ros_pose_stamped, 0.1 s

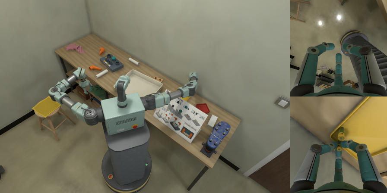R 305 -788 47, 7 -12 -99, 67 74 -4, 8, tips 0 -11 145, 13 7 145, -9 5 145. L 525 220 137, -2 -6 -100, 22 -97 6, 26, tips 0 21 146, 18 -10 147, -18 -10 147. Base. Camera -748 156 1429, 61 -25 -75, -33 -94 5
right_pose: {position: {x: 0.3050, y: -0.7882, z: 0.0470}, orientation: {x: 0.358, y: 0.931, z: -0.044, w: 0.055}}
right_gripper: {position: 0.0077}
right_thumb: {thumb_x: 0.0000, thumb_y: -0.0107, thumb_z: 0.1453}
right_index: {index_x: 0.0127, index_y: 0.0068, index_z: 0.1452}
right_middle: {middle_x: -0.0091, middle_y: 0.0051, middle_z: 0.1454}
left_pose: {position: {x: 0.5248, y: 0.2203, z: 0.1369}, orientation: {x: 0.993, y: 0.111, z: -0.015, w: 0.031}}
left_gripper: {position: 0.0261}
left_thumb: {thumb_x: 0.0000, thumb_y: 0.0210, thumb_z: 0.1464}
left_index: {index_x: 0.0183, index_y: -0.0104, index_z: 0.1467}
left_middle: {middle_x: -0.0183, middle_y: -0.0103, middle_z: 0.1467}
base: {forward: 0.0000, left: 0.0000, turn_left: 0.000}

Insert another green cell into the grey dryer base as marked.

right_pose: {position: {x: 0.3049, y: -0.7875, z: 0.0521}, orientation: {x: 0.358, y: 0.931, z: -0.044, w: 0.055}}
right_gripper: {position: 0.0087}
right_thumb: {thumb_x: 0.0000, thumb_y: 0.0077, thumb_z: 0.1342}
right_index: {index_x: -0.0113, index_y: -0.0062, index_z: 0.1280}
right_middle: {middle_x: 0.0146, middle_y: -0.0089, middle_z: 0.1273}
left_pose: {position: {x: 0.5248, y: 0.2204, z: 0.1369}, orientation: {x: 0.993, y: 0.111, z: -0.015, w: 0.031}}
left_thumb: {thumb_x: 0.0000, thumb_y: 0.0211, thumb_z: 0.1464}
left_index: {index_x: 0.0191, index_y: -0.0110, index_z: 0.1467}
left_middle: {middle_x: -0.0188, middle_y: -0.0109, middle_z: 0.1467}
